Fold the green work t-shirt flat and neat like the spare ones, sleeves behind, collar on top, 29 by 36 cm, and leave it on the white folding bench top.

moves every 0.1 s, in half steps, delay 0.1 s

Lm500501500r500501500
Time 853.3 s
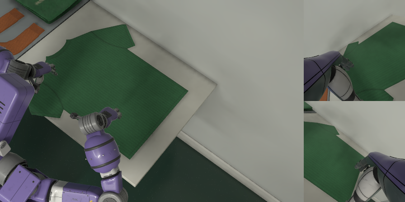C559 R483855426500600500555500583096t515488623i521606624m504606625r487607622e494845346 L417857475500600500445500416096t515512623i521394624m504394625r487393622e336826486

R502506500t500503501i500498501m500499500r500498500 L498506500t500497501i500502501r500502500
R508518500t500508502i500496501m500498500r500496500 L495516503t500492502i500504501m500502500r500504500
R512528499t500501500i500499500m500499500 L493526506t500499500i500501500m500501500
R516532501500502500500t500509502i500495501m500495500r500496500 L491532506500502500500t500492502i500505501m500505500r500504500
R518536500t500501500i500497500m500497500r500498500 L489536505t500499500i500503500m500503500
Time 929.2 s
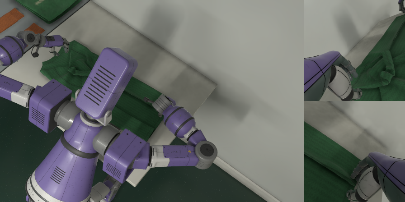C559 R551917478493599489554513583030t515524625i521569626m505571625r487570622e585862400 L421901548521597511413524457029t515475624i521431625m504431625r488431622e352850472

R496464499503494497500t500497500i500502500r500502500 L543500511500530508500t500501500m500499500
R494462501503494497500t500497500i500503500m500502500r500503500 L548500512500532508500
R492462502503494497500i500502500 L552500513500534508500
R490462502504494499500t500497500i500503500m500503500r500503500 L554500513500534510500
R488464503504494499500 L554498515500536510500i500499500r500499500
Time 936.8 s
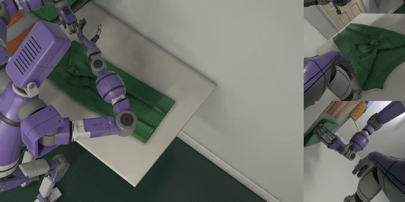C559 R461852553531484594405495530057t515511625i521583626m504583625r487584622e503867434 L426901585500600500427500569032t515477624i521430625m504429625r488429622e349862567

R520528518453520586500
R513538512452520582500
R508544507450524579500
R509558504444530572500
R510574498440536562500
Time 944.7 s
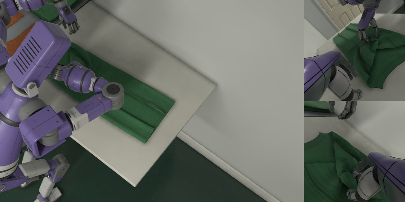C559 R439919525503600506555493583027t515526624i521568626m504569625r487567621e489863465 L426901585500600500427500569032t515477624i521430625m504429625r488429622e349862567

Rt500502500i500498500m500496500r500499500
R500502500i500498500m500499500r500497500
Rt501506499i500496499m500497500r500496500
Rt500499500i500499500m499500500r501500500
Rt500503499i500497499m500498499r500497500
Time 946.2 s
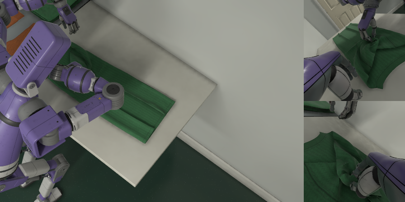C559 R438919524503600506555493583000t516544621i522557625m504556622r487556622e489863465 L426901585500600500427500569032t515477624i521430625m504429625r488429622e349862567

R500502498t503520491
Ri499482493m501496499
Rm501496499r500499500
Rt503520490i498481492m500495498r500498500
Rt503521490i498480492m500495498
hold
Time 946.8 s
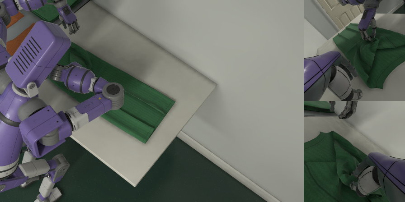C559 R438919524503600506555493583000t516545621i522557626m504554623r487552622e489863465 L426901585500600500427500569032t515477624i521430625m504429625r488429622e349862567

hold
Rt504522489m501495498r500499500
Ri501479491
hold
hold
Rm500494498
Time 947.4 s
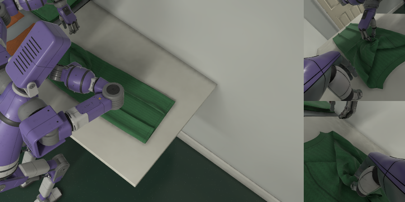C559 R438919524503600506555493583000t513545622i516558626m504554624r487551622e489863465 L426901585500600500427500569032t515477624i521430625m504429625r488429622e349862567

R500496502
R504484507 L497500503
R509470514m501494497r500499500 L491500506
R515460521502500498500t505523489 L488500509
R516456525 L486500509
R519454529 L484500512
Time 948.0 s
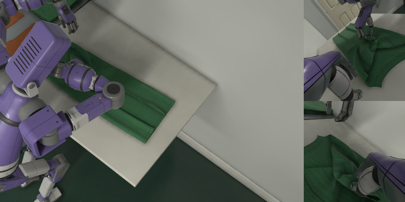C559 R440914527504600506555493583000t514545622i516558626m504554624r487550622e490860465 L424901586500600500428500569032t515477624i521430625m504429625r488429622e349862567

R521452532502500500500e502466498 L484500512
R524450536 L486500511
R527448541503500497500 L486500509
R528450545 L488500509
R529452547 L490502508
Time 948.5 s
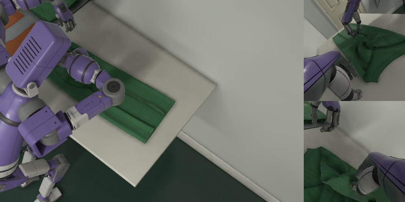C559 R446902535505600508555491583000t514545622i516558626m504554624r487550622e490853464 L420901589500600500427500569032t515477624i521430625m504429625r488429622e347862566

R533454548502500500500
R534458552504500499500e493480506 L498500500500502500500
R536462554e488478511
R537464557
R537468557503500497500
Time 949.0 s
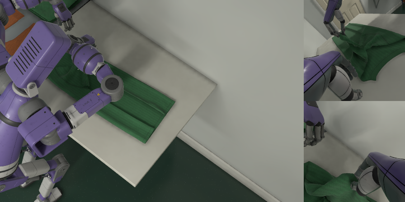C559 R454891548506599509555490583000t514545622i516558626m504554624r487550622e488848466 L419901590500600500428500569032t515477624i521430625m504429625r488429622e346862566

R537474557
R537478555
R536482554504500499500
R533484550
R531488547e478496523
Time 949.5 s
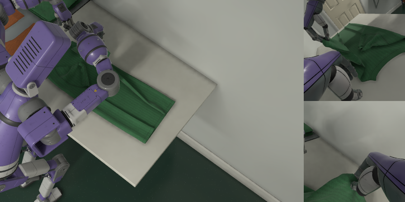C559 R463884563507599510555488583000t514545622i516558626m504554624r487550622e483846471 L419901590500600500428500569032t515477624i521430625m504429625r488429622e347862566

R527490541e478490521
R524492534502500498500e483496514
R515494521
hold
hold
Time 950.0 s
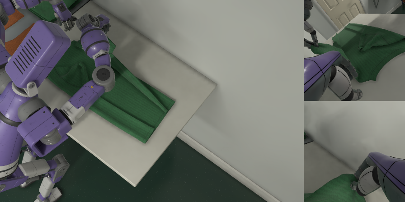C559 R469881572507599511555487583000t514545622i516558626m504554624r487550622e479845475 L419901590500600500428500569032t515477624i521430625m504429625r488429622e346861566

hold
hold
hold
hold
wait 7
R495492495502500500500
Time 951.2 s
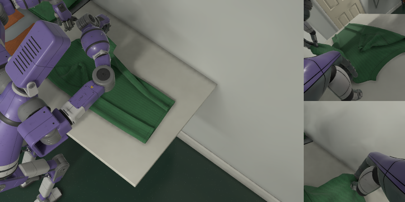C559 R470881572508599511555486582000t514545622i516558626m504554624r487550622e479846475 L419901590500600500428500569032t515477624i521430625m504429625r488429622e346861566

R492482490504500499500
R486476481503498497500
R482480475503496497500
R474490467505494497500
R471500461507492496500
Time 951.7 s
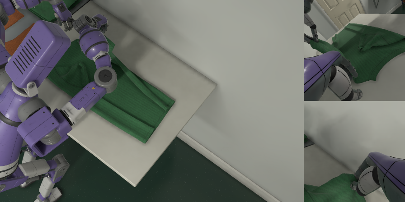C559 R466877568509599515553483583000t514545622i516558626m504554624r487550622e481844473 L419901590500600500428500569032t515477624i521430625m504429625r488429622e346861566

R467512454507490494500e530502467
R465524450507490494500e528504469
R464536448507488496500e530516467
R464544446507486496500e528526469
R463552445507486496500e530530467
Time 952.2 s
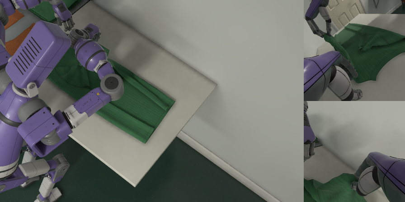C559 R459881558511597522546475585000t514545622i516558626m504554624r487550622e488845465 L419902590500600500428500569032t515477624i521430625m504429625r488429622e347862566

R464554446507486496500e523528473
R466562446505484497500
R467560450506484499500
R469562451504486499500
R471560453504486499500
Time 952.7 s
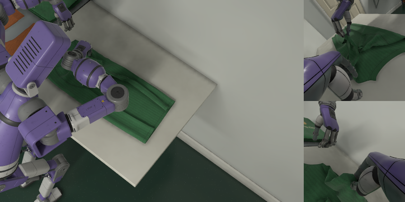C559 R449897543510594531532467589000t514545622i516558626m504554624r487550622e494854458 L419901590500600500428500569032t515477624i521430625m504429625r488429622e346862566

R475554458502488500500e510532481
R480548463500490500500
R481536471498492500500
R488526480498494500500
R494514489500496500500
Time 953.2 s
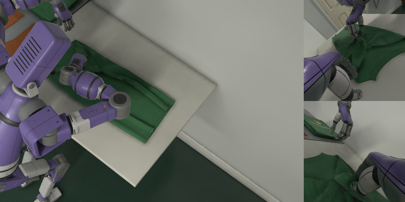C559 R443909534508594533524466591000t514545622i516558626m504554624r487550622e497863453 L419901590500600500428500569032t515477624i521430625m504429625r488429622e347862566

hold
hold
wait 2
R498504498
R495510495502498500500
R492514492504496499500
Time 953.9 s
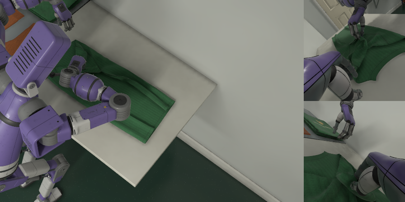C559 R442911532508594533522466591000t514545622i516558626m504554624r487550622e497865453 L419901590500600500428500569032t515477624i521430625m504429625r488429622e347862566

R491514488506496499500
R491516488506496499500
R489516486506496499500e501514494
R489514486506496499500e501512494
R489514486506496499500e501514494
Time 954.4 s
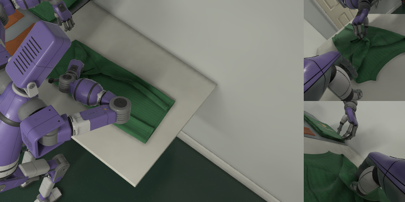C559 R440914530507592538519461590000t514545622i516558626m504554624r487550622e497869451 L419901590500600500428500569032t515477624i521430625m504429625r488429622e347862566

R491512488506496499500
R491510488
R491508488504498499500
R490506490504498499500
R495504495
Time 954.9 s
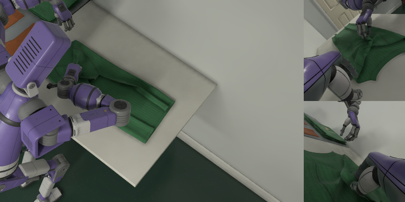C559 R438917527507590542516457589000t514545622i516558626m504554624r487550622e497872450 L419901590500600500428500569032t515477624i521430625m504429625r488429622e347862566

hold
hold
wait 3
Ri503478491
R500502500498500500500t504520490i503480492m501495497r500501500
R500502500496500501500t501507497i501488496m500499500r500504500
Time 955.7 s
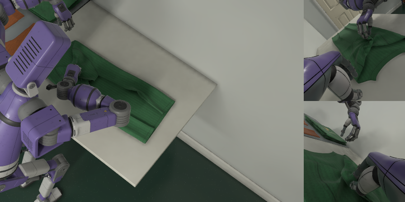C559 R437917526507590543516457589000t516545622i522558626m504553623r487550622e497873449 L419901590500600500428500569032t515477624i521430625m504429625r488429622e347862566

R500500500496500501500t499493502i499499499m500505502r500507500
R500498498496500501500t499490502i501500499r500507500
R500496498496498501500t499485502i501505499m500509501r500508500
R500494498494498501500t500492502i500503500m500503501r500504500
R500492498494500501500t500493500i500506500m500506500r500507500
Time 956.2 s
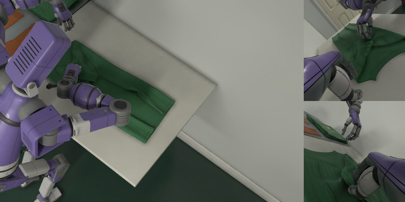C559 R437917526506592539515460590013t515533624i521560625m504560625r487560622e497872450 L419901590500600500428500569032t515477624i521430625m504429625r488429622e347862566

R499490496494500501500t500498500i500503500m500503500r500504500
R499486494494500501500t500496500i500506500m500506500r500506500
R499482494492500502500t500499500i500502500m500502500r500502500
R498476492488500503500t500495500i500505500m500505500r500505500e498464509
R498474490486500501500i500503500
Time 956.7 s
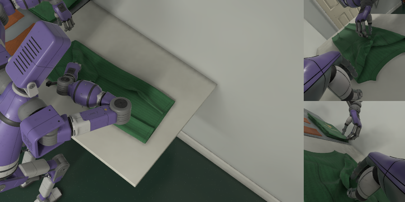C559 R437914524505594534516466593023t515528624i521566625m504566625r487566622e498868450 L419901590500600500428500569032t515477624i521430625m504429625r488429622e347862566

R499480494
hold
R500498500
hold
hold
hold
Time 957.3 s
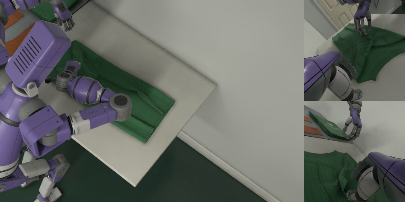C559 R437910523505596529516471594030t515524624i521569625m504570625r487570622e498863451 L419901590500600500428500569032t515477624i521430625m504429625r488429622e347862566

R496496499498494500500 L502502500
R492492500498486498500 L505502497
R490488500498482498500 L507504494
R488488501496480499500i500501500 L507504494
R486486501495476497500 L507506494
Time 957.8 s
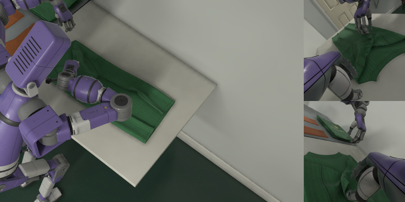C559 R435909523503596528507472596030t515524624i521569625m504570625r487570622e498861450 L420902589500600500428500570032t515477624i521430625m504429625r488429622e347862566

R484486501495474497500 L507506494500502500500r500499500
R484486501495472497500e499466496 L508506492
R482488502493472497500 L508506492
R480488502493470497500 L510506492500502500500
R476490503493468497500 L510506492
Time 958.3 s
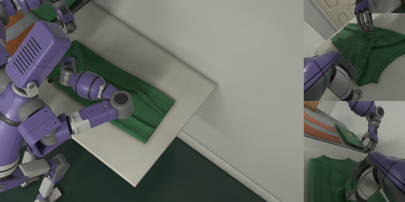C559 R430905523500597523483477596031t515524624i521570625m504570625r487570622e499853449 L422903587500600500429500570032t515477624i521430625m504429625r488428622e348862567

R477490505493468497500 L510506490
R473494508493466495500t500499500m500501500r500501500 L510508490500502500500i500499500
R473494508493466495500e484458520 L510508492e504500501
R472496510493466497500e482458520 L512508491e506504501
R472498510493466497500 L512506491500502500500e504502499
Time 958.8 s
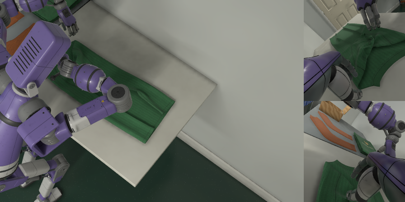C559 R424904525498599516455484588032t514523624i521570625m504571625r487571622e496845452 L425905585500600500430500571032t515477624i521429625m504429625r488428622e349863567

R470500511493466497500i500501500 L512506489
R468504513493466495500 L510506492
R468504515493466495500 L510508492500502500500t500501500m500499500
R468506515493466497500 L510508492
R468508515493468497500r500501500 L510506492
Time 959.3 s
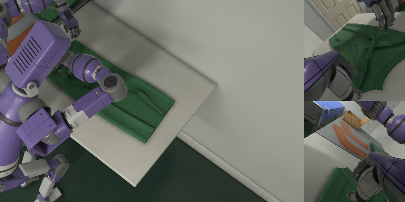C559 R416904528497600509430491571033t514523624i521571625m504571625r487571622e490837460 L428907583500600500431500573033t515477624i521429625m504429625r488428622e351864567

R468510515493468497500 L510506492500502500500
R468512515495470497500 L510506492
R470512515495472497500 L508506492
R470512515495474497500t501499500m500501500 L508504492
R472512514495476497500e473526535 L507504494500502498500
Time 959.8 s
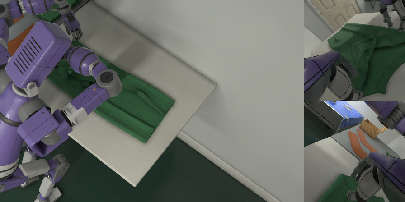C559 R408907531498600503414497551033t514523624i521571625m504571625r487572622e484844469 L430909581499600500432500573034t515477624i521429625m504428625r488428622e352864567

R474512514495478497500 L507504494
R478512511497480497500 L507504494
R482510510498484498500 L507502494
R489506506498490500500e488524513
hold
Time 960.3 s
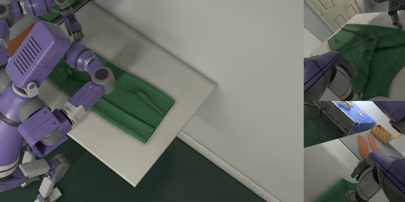C559 R402910534500600500406500535034t515522624i521571625m504572625r487572622e478850477 L432910579500600500433500574034t515477624i521429625m504428625r488428622e353865567

L500502500
hold
hold
hold
R500508500 L500506500
R500516500e502522500 L500514498
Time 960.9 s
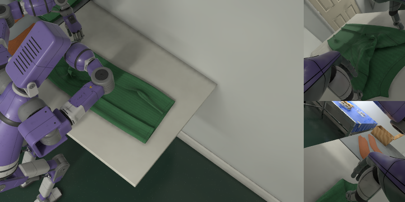C559 R402910534500600499406500534034t515522624i521571625m504572625r487572622e478852477 L432910579500600500433500574034t515477624i521429625m504428625r488428622e353865567

R500524500e502532500 L500522498498500498500
R500526500e498534502 L502526498497500497500
R500528502e500538500 L502528500495500497500
R500530502e500544498 L500530498495500497500
R502530500e501542496 L502528500497500497500
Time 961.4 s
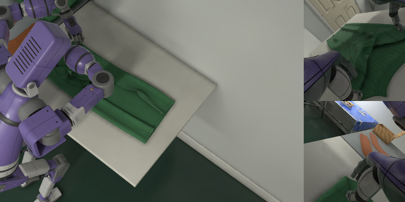C559 R402916534500600499406500534034t515522624i521571625m504572625r487572622e478860477 L432916579502600497433503574034t515477624i521429625m504428625r488428622e353867567

R502528500e499536496 L502528500497500497500
R502524500e498532498 L502524498497500497500
R500520502e498526498 L500518498
Re500514498 L500512500
Rt499500500
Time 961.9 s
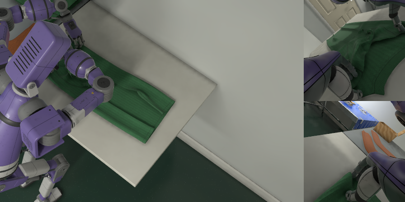C559 R402922534500600499406500534034t516522624i521571625m504572625r487572622e477869477 L433922578505600495433507574033t514477624i521429625m504429625r488428622e353870567

L500504500
Li500499500
Rt499502500i500498500m500498500r500498500 Lt501498500i500501500m500502500r500502500
R502508500t500505499r500494500 Lt501495500i500503500m500501500r500505500
R504508499t500512498i500494499m500497499r500494500 L502504498t501488498i500507499m500503500
R506506499t501521495i500489497m500494498 L503504497t502479494i500512497m500506498r500504500
R506506499t502526492i499486496m500492498r500497500 L503504497t502475491i499515496m500509498r500504500
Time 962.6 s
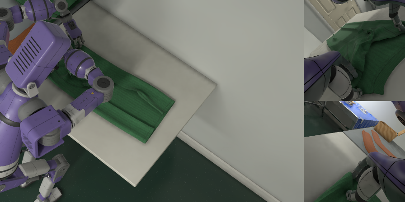C559 R402922534500600499406500534028t516526624i521568625m504569625r487567622e477869477 L433922578505600496433507574026t515472624i521432625m504430625r488432622e353870567

Rt502522492i499488496m500492498r500497500 L502502498t502482493r500504500
R503502497i500491498m500493499r500496500 L501500496t501491497i500507498m500505499r500504500
R505502497t501511496r500496500 L503500495i500507498m500504499r500504500
R506502499t501512495i500489497m500495499r500496500 Lt500496499i500507498m500504499r500504500
R504502499t501513495i499489496m501495498r500496500 L503502497t500496499m500503500r500503500
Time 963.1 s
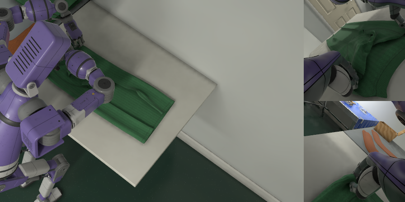C559 R404922534500600500406500534002t516543620i521559624m504561624r487562622e478869476 L433922577505600495433507574000t517451617i521444623m504440623r488439622e353870567

R504502499t501514494i499488496m501494498 L503502497t501494498i500508497m500503500r500503500
R506502499t501515494i499487496r500498500 L503502497t501493498i499509497m500503500r500503500
R506502499t502516493i500486495m500493498r500498500 L503502497t502491497i499511497
R506502499t502518492i500484494m500493498 L503502497t502489495i499513496m501504499r500502500
R506504499r500498500 L503502497t502488494i500514495m501505499r500502500
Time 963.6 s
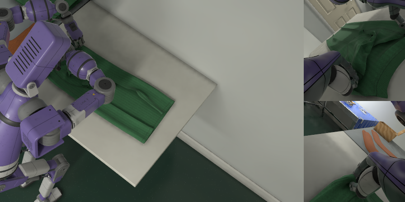C559 R405922534500600500406500534001t517543621i521559625m504560624r487557622e479869475 L434922576505600495433507574000t516450618i520443624m504444623r488443622e353870567

R506504499t501519491m500492497 L503502497t502487494i500515494r500502500
R505504497t501519491i498483494 L503502495m500505498r500502500
Lt502486493m500505498r500502500
Rt501520491r500499500 Lt502486493i497515494
Ri499483493m501492497 Lr500501500
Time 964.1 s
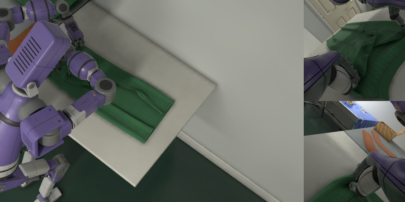C559 R406922533499600500406500534001t517543621i521559625m504559624r487555622e480869474 L435922575505600495433507574000t516450619i523445624m504447623r488447622e354870567

Rt502521490i499482493r500498500 Lt502485493m500504499r500501500
Rm501491497 Li499516493
Li499517493r500501500
Lt503484492m500504498r500502499
Lm500505498
Li501518492
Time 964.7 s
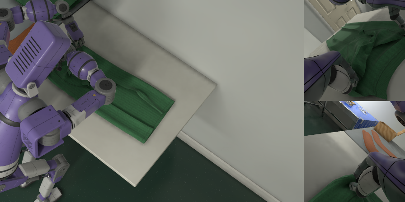C559 R406922533500600500406500534001t516543621i519559625m505558625r487553622e480869474 L435922575505600495433507574000t514449619i519443625m504449623r487448622e354870567

Rt502522490 Lr500501500
Li499519492
Ri501481492m500491496 Lt503485492r500501500
Rr500499500
Rt502522489m500490496 L500504502
